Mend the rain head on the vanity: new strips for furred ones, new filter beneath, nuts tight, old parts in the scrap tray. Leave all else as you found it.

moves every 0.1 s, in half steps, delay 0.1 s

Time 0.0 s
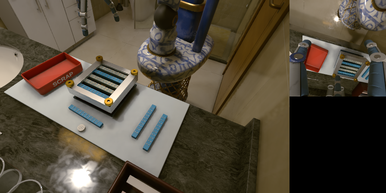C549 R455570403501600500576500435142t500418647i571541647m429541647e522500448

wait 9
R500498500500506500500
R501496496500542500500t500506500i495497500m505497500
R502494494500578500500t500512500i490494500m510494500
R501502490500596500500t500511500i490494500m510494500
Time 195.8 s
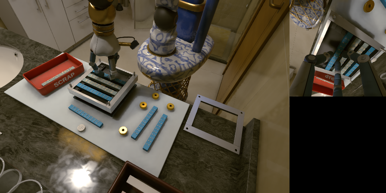C549 R469599365496600493453492412026t500479647i518510646m482511647e514503430

R500516500
R501516502
hold
Rm499500500
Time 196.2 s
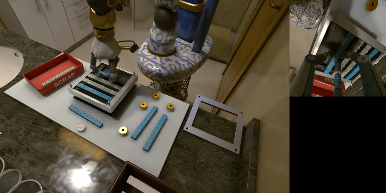C549 R469601365496600493453492412025t500479647i518511646m483511647e513503429

R500506500501500498500m499499500
Ri501499501
hold
Rt500503500i502500501m501498500
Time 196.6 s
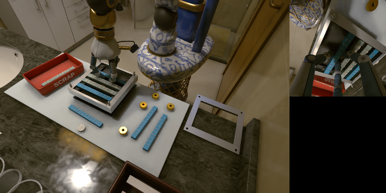C549 R469601365496600493453492412025t500479647i517511646m482511646e513503429

Rt500505500m503497501
Rt500505500
Rt500500499m504497500
Rt500500499m505496499
hold
Rm505496499
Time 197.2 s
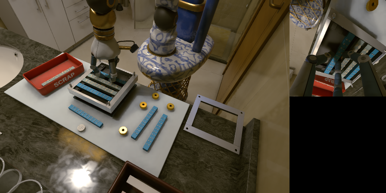C549 R469601365496600493453492412023t500481647i519510646m485510648e513503429

Rm505496499
hold
Rm506495499
hold
Rm506495499
Rm507494498
Rm508494498
hold
Rm508494498
Rm509493497
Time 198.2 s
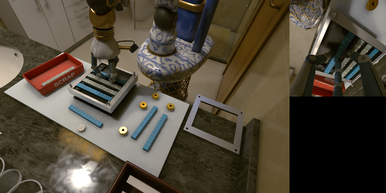C549 R469601365496600493453491412022t500481647i519510646m486510649e513503429

Rm509493497
Ri500501500
Rt500504498i495498498m510492494
Rt500505498i494498498m511492493
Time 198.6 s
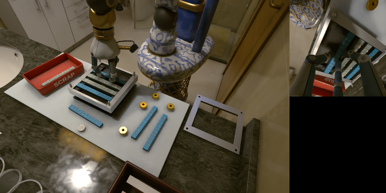C549 R469601365496600492453491412021t500481647i519510646m487509650e513503429

hold
Ri496498499m509492495
hold
Ri498497499m507491496
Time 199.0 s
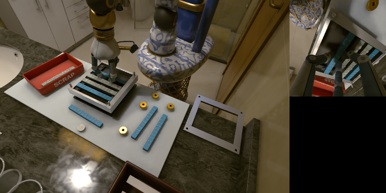C549 R469602365496600493453492412018t500482646i516510645m490510648e513503429

hold
R502502501
R502498501
R502490501
R504482501
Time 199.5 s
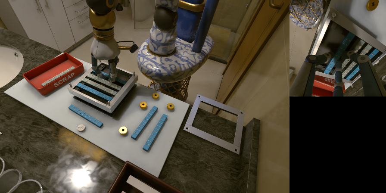C549 R469601365496600493453492412018t500482646i516510645m490509648e513503429

R504476501m505491496
R502478501i498498499m507493495
R500486500
hold
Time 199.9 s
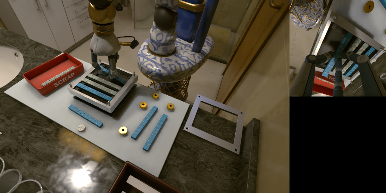C549 R469597365496600493453492412016t500481647i515508645m492508647e514502431

Rm504493497
hold
R500498500
R500494500
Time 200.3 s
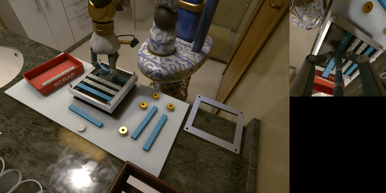C549 R469597365497600493453492412015t500481647i514508644m493508647e514502431

R498488499
R498486499m503492498
R500486500
hold
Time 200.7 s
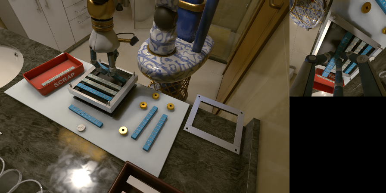C549 R469595365497600493453492412015t500481647i514508644m492508647e514502431

hold
Ri500498500
hold
hold
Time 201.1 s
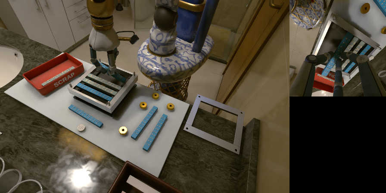C549 R469594365497600493453492412015t500481647i514508644m492508648e515502432

hold
R501500502501498498500
R503506511499496489500
R506512523498494479500
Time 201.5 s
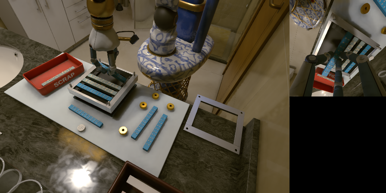C549 R469594365497600493453493412015t500480647i514508645m492508648e515502432

R506514527499492475500
R506512521499492477500
R505506512500494485500
R503502505
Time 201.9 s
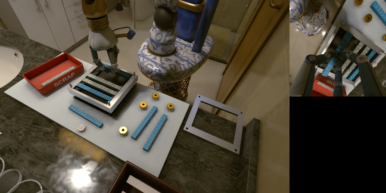C549 R471596369513599492457499410015t500480647i514508645m492508648e512503431

hold
hold
R498504501499504498500i501498500m502493497
R496510501499504496500
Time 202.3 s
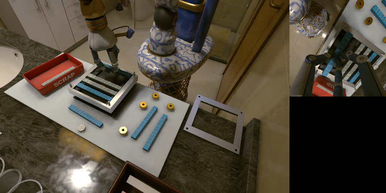C549 R471597370516598492457500410015t500480647i514508645m492508648e511503431

R496514501
R498516499
R500516500498502499500
R501516502
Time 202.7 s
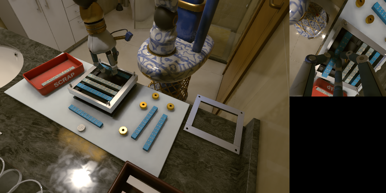C549 R471600370518598492456500410016t500480647i515507645m492508647e510503429

R499510502500500500500
R500504500
hold
hold
